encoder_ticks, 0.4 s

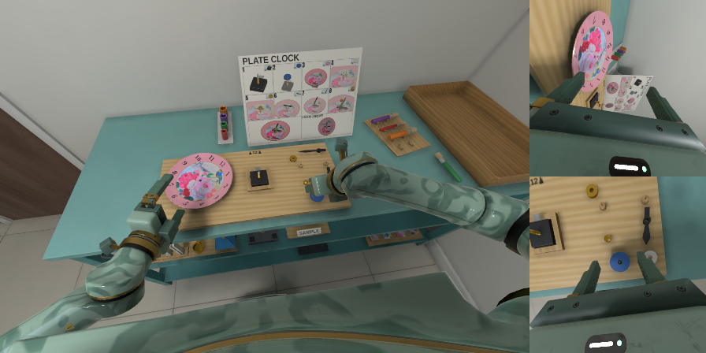R joints 36 52 -59 129 59 -101 -87, 409 -213 81, 44 2 -90, 6 -100 1, 65. L joints -1 52 -46 137 -24 -59 0, 395 181 140, 93 -23 -30, 29 -7 95, 110. Torso joints 356. Base. Head -8 56. Camera 130 -10 581, 56 -8 -83, -14 -99 0
2458,2634,1381,3521,2723,903,1061,65,2034,2637,1530,3608,1778,1382,2045,110,356,0,0,2048,1958,2683

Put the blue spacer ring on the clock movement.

2422,2623,1359,3471,2639,980,1027,62,2034,2637,1530,3608,1778,1382,2045,110,356,0,0,2048,1959,2682
